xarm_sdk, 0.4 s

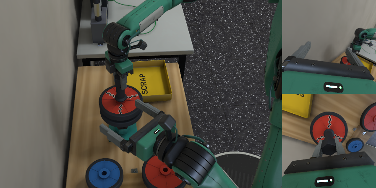R 614 137 283, -1 0 -100, -81 58 1, 35. L 471 456 511, 92 -39 -7, -39 -91 -10, 110. Camera 266 918 1125, 22 -65 -73, -94 -33 0
right.set_servo_cartesian([614.2, 137.5, 283.2, 179.6, -0.2, -125.6])
right.set_gripper_position(272)
left.set_servo_cartesian([470.9, 455.8, 510.9, -126.3, -83.0, -76.7])
left.set_gripper_position(850)

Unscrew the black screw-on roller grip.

right.set_servo_cartesian([615.1, 137.3, 285.1, 180.2, -0.2, -125.6])
right.set_gripper_position(403)
left.set_servo_cartesian([470.7, 455.7, 511.0, -125.6, -83.0, -77.4])
